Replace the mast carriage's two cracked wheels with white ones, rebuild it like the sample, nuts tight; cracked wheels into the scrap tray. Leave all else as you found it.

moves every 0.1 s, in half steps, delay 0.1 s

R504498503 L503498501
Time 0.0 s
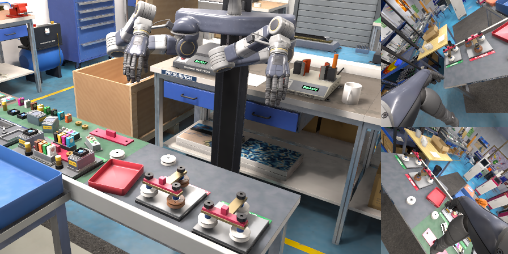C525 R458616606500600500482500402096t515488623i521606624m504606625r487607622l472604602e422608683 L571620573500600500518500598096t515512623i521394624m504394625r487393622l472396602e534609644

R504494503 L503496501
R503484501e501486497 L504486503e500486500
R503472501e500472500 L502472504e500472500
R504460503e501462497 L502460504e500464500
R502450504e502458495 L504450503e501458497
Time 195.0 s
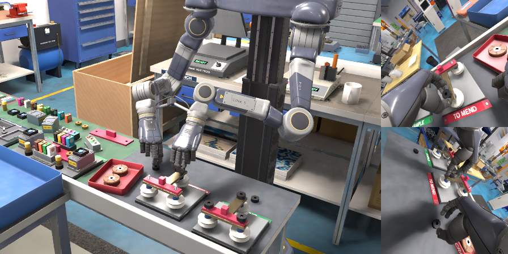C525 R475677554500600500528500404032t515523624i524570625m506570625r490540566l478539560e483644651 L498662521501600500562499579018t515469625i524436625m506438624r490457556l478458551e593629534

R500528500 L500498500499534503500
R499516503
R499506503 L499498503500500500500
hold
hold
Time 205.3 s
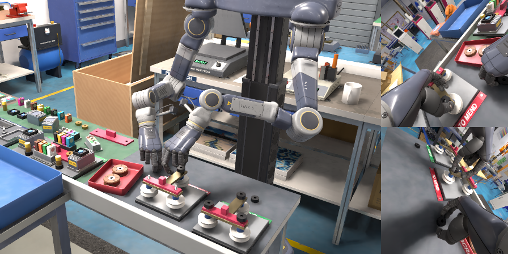C525 R474682555500600500528500404032t515523624i524570625m506570625r490540566l478539560e485644652 L496663519500600500579500561036t522481625i524430625m506429625r490459566l479460559e595629534

L546500506t492495499e540514510
L509500544t497498499e504508507
L471498556
L453498534
L460498492
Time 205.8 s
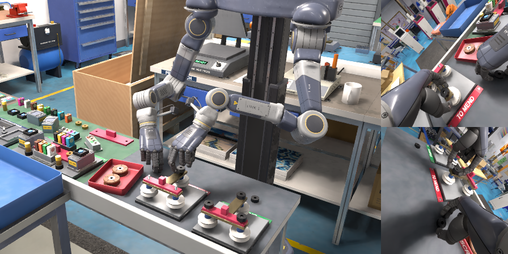C525 R475682554500600500528500404032t515523624i524570625m506570625r490540566l478539560e485644651 L495663524500600500579500561033t514477624i524430625m506429625r490459566l479460559e594630535

L493498459
L528500451
L550500474t498498500
L548498505t493495500e541512512
L511500543t498498500
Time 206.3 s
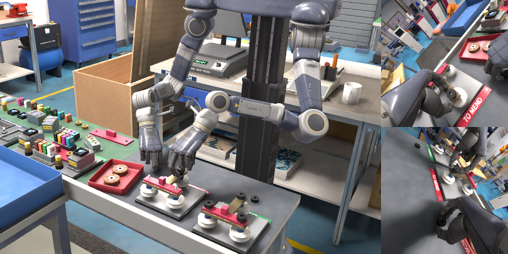C525 R475682554500600500528500404032t515523624i524570625m506570625r490540566l478539560e485644652 L502663519500600500579500561033t515477624i524430625m506429625r490459566l479460559e599631535

L473500555
L471500530
L492498491
L503498482m500503499
hold
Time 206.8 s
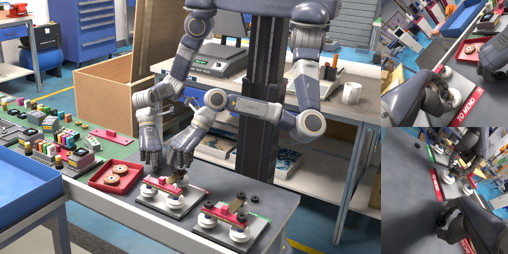C525 R475682554500600500528500404032t515523624i524570625m506570625r490540566l478539560e485644652 L498663522500600500579500561032t515477624i524430625m506429625r490459566l479460559e596631535

hold
hold
hold
hold
hold
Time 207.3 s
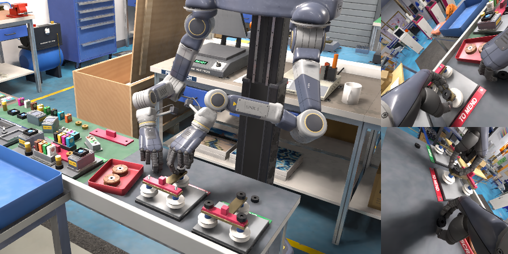C525 R475682554500600500528500404032t515523624i524570625m506570625r490540566l478539560e485644652 L498663522500600500579500561032t515477624i524430625m506430625r490459566l479460559e596631535

L500500500
hold
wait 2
Lt500495500i500505500m500504500
hold
Li500505500m500504500
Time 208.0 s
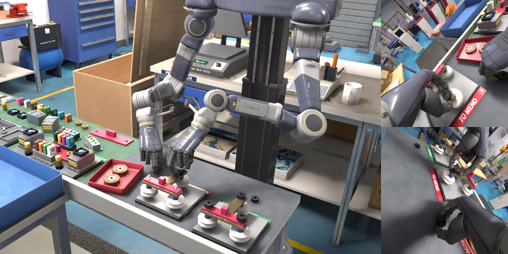C525 R475682554500600500528500404032t515523624i524570625m506570625r490540566l478539560e485644652 L498663521500600500579500561028t515475624i524432625m506432625r490459566l479460559e596631535

Lt500496500i500505500m500504500
Lt500501500i500505500m500504500
Li500503500m500504500
Li500500499m500504501
Lt500499500i500502499m500499500
Lt501488497i499507498m500504498r500500499l500500499
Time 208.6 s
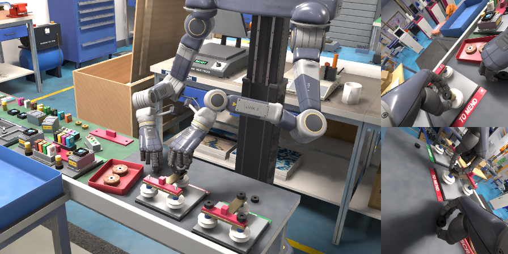C525 R475682554500600500528500404032t515523624i524570625m506570625r490540566l478539560e485644652 L498663521500600500579500561022t515474625i524437625m506437626r490459566l479460559e596631535

Lt502478494i498512497m500508496r500500497l500500497
Lm500509496
Li498512496r500500497
L501498502500514500500r500500497l501499498
L501498502500540500500t503481494l501499498
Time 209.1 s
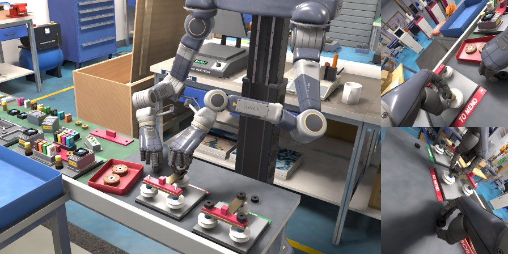C525 R475682554500600500528500404032t515523624i524570625m506570625r490540566l478539560e485644652 L498663521500600500582500558017t514471624i524438625m506438625r490459562l479460556e597630535

L502498503500556500500t503481494r500500497l501499498e525476475
L502498503500560500500t502478493i498514496m499508497r500500497l500500498
L502498503500562500500t500476491i498516494m500509496l500500498
L500498504501562502500t498474490i498518494m500509496r500499497l500500498
L500498504501548502500i497519493l500499498
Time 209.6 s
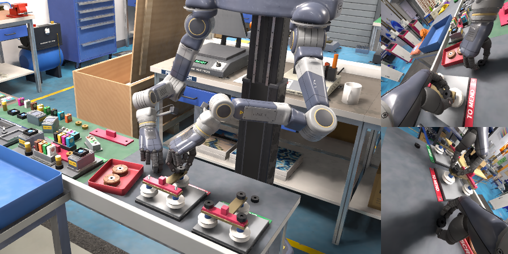C525 R475682554500600500528500404032t515523624i524570625m506570625r490540566l478539560e485644652 L498663521500600500600500507016t520470624i524436626m506441624r490459558l479459553e601623528

L502496506500524500500t495475490m500507497
L502498506500508500500r499499499
hold
Lt492475490r500499499
L502498506500512500500t495487496i499510497m500503498
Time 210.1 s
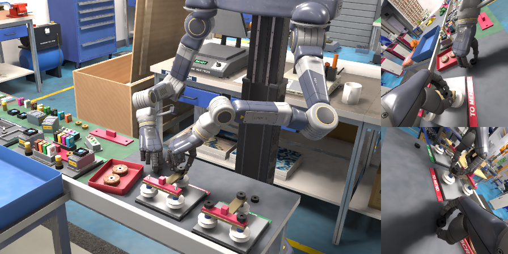C525 R475682554500600500528500404032t515523624i524570625m506570625r490540566l478539560e485644652 L498663521499600500600501496016t521469624i523436626m506442624r490458556l478458551e601622527

L502498506500532500500t500501500i500501500m500501500r501500500
L502498506499544498500t500502500i500499500m500498500
L503498508501548497500t498503500i500498500m500497500
L501498509502540499500t498504500i500497499m500495500
L502498511t497506500i500495499m501489501r499501502l500501501e487490491
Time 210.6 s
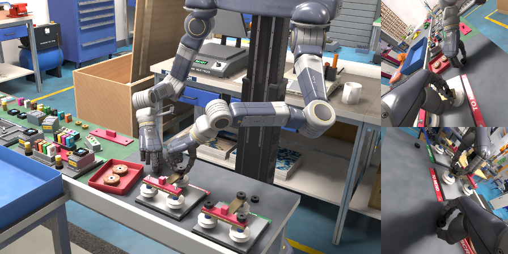C525 R475682554500600500528500404032t515523624i524570625m506570625r490540566l478539560e485644652 L498663520500600500593500463020t521472624i523432626m505442623r491458556l478458551e596619524

L502496511t496505500m501486502r500503503l501503503
L502496511500502500500t495503500i501498500m501484502r499501506l500502505
Lm501493501l500501503
Lt497500500m500500501r500500503l500500502
Li500501500m500503500r500500502l500500502
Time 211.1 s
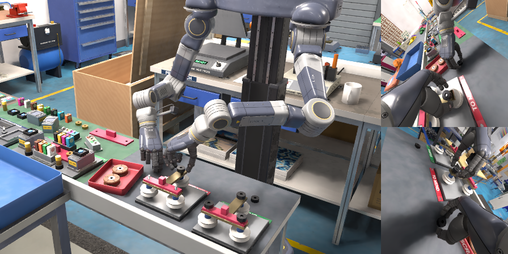C525 R475682554500600500528500404032t515523624i524570625m506570625r490540566l478539560e485644652 L498663521500600500592500461034t516477624i524429626m507427626r490460563l478461556e596618524

Lr500500502
L503500501r500500502
L503500501r500500502l501500502
Lr500500502
hold
Ll500500501
Rt500504500i500496500m500496500 L503496501
Rt500505500i500495500 L503480501
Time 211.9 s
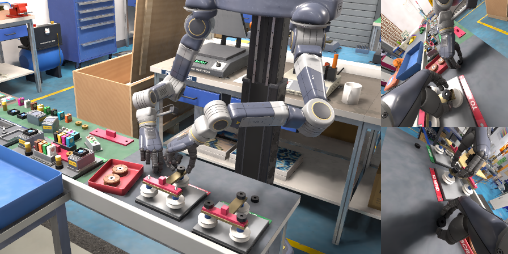C525 R475682554500600500528500404032t515523624i524570625m506570625r490540566l478539560e485645652 L498663521500600500592500461033t515477624i524429626m506429625r490460566l479461559e596618524

Ri500495500m500495500 L503462501
Rt500504500i500495500m500495500 L514458500500496500500
Rt500504500i500495500m500495500 L533466496500494500500
Rt500499500i500499500m500495500 L558486492500488500500
Rm500495500 L582506488500480500500e579520521
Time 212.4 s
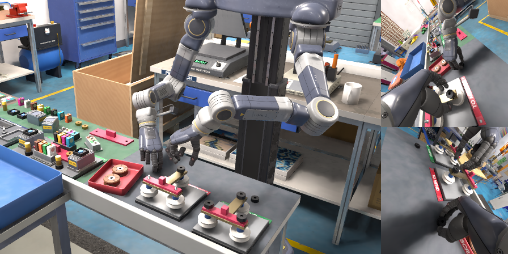C525 R475682554500600500528500404020t515528625i524564626m506562625r490540566l478539560e485644652 L505655520500600500594500466033t515477624i524429626m506429625r490460566l478461559e603618523

Rm500495500 L597522486500474500500
Rt500505499i500497499m500500499 L605534486500470500500
Rt500511498i499495499m500499499r500500498l501500498 L606538485502468499500
R501496502t500510498m500500499r500500497 L606538485502468499500e582534578
R500480500t501509498m500497499l501500497 L604538484499470498500e574528584
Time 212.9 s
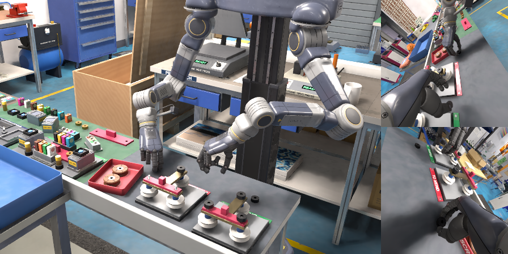C525 R475682554500600500528500404019t515529624i524564626m506561625r490540564l479539558e485644652 L533664515499600500600501493033t515477624i524429626m506429625r490460566l478461559e629628541

R501460497t501509498i499494498m500496498r500500497l501500497 L599538485499472498500e560524585
R499442484500496500500r500500497 L587536488501476497500
R499430468500492500500t501509498l500500498 L574532489502482499500
R499432446500486500500t501510497r500500497l500500498e410454443 L556528491500488500500
R499440427500480500500t502512497i499493498m500495498l500500498 L539524494499492498500
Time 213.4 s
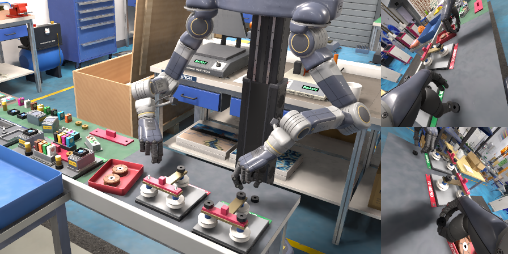C525 R475669549500600500532500405018t515529624i523563625m506561625r490540561l479539555e469637644 L554673512499600500599501513033t515477624i524429626m506429625r490460566l478461559e641633561

R499446408499472498500t502514496r500501497l500501498 L521514499
R501452396499468498500i499492498l500501498
R499460394498468501500
R501466400498470501500r499501498l500501499
R501478415497474499500l500501499
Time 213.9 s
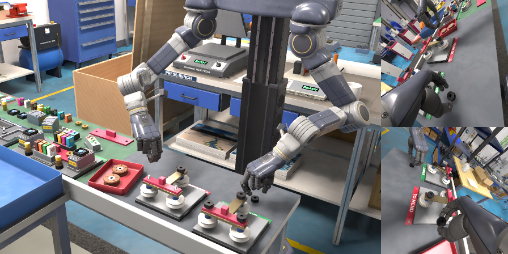C525 R474655519500600501559501419018t515530624i524563625m507561625r490541557l479540552e456619613 L557676512500600500599500515033t515477624i524429626m506429625r490460566l478461559e641634563

R501492431497480499500
R499510453498488501500
R498520475498494501500r500502499l500501500
R497514492
Rt501509498i499494498m499497499
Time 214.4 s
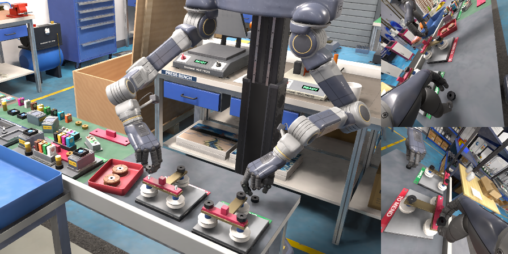C525 R474656507500600500567500426018t515530624i524563625m507561625r490543556l478542551e460613600 L558675512500600500599500515033t515477624i524429626m506429625r490460566l478461559e642634563

hold
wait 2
R501500502
L499498503
hold
hold
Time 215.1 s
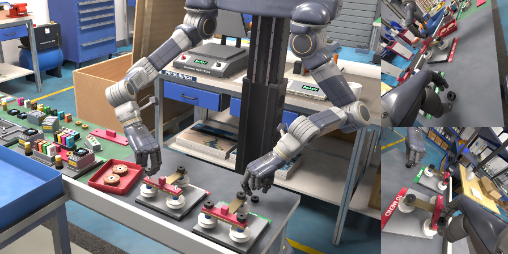C525 R474657507500600500567500426018t515529624i524563625m506561625r490543556l478542551e460613600 L557675512500600500599500515033t515477624i524429626m506429625r490460566l478461559e641633563

hold
R499500503 L499498503
R498504504
R499506506
R500508504
R501508502
R501508502
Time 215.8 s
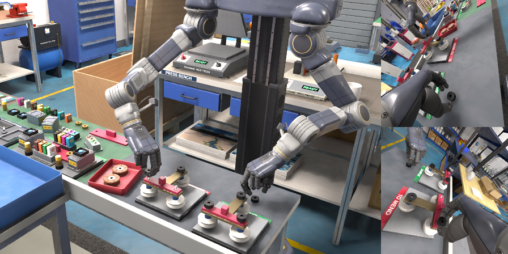C525 R474658507500600500567500426018t515529624i524563625m506561625r490543556l478542551e460614601 L557675512500600500599500515033t515477624i524429626m506429625r490460566l478461559e641634563

hold
R499502503
hold
hold
hold
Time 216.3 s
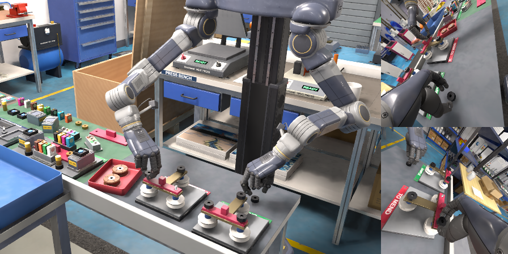C525 R474660507500600500567500426018t515529624i524564625m506561625r490543556l478542551e461614601 L557675512500600500599500515033t515477624i524429626m506429625r490460566l478461559e641634563

hold
hold
R499498506
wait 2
R499500506500540500500t502511497i499491498m500495498e500524523 L498512501
R499500506500580500500t502513496i499490497e518558543 L496528500
R499498506500596500500m500494497 L496530500
R498498504500598500500t502512497 L499526503
